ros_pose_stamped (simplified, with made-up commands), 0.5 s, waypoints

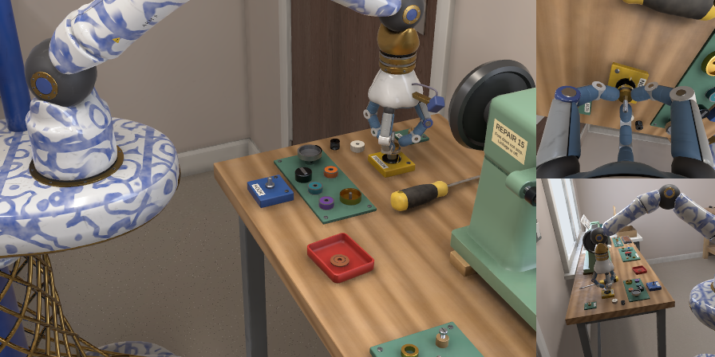R 605 -16 41, 0 0 -100, -100 -5 0, 19, tips 0 -18 133, 15 9 133, -15 9 133. Base. Camera 306 -1210 738, 6 85 -53, 100 -8 -3
pose: {position: {x: 0.6054, y: -0.0156, z: 0.0405}, orientation: {x: -0.725, y: 0.689, z: -0.002, w: 0.001}}
gripper: {position: 0.0189}
thumb: {thumb_x: 0.0000, thumb_y: -0.0181, thumb_z: 0.1326}
index: {index_x: 0.0148, index_y: 0.0086, index_z: 0.1325}
middle: {middle_x: -0.0148, middle_y: 0.0088, middle_z: 0.1328}
base: {forward: 0.0000, left: 0.0000, turn_left: 0.000}

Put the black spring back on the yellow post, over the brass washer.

pose: {position: {x: 0.6004, y: -0.0112, z: 0.0860}, orientation: {x: -0.691, y: 0.722, z: -0.003, w: 0.001}}
gripper: {position: 0.0389}
thumb: {thumb_x: 0.0000, thumb_y: -0.0281, thumb_z: 0.1326}
index: {index_x: 0.0238, index_y: 0.0136, index_z: 0.1325}
middle: {middle_x: -0.0238, middle_y: 0.0138, middle_z: 0.1328}
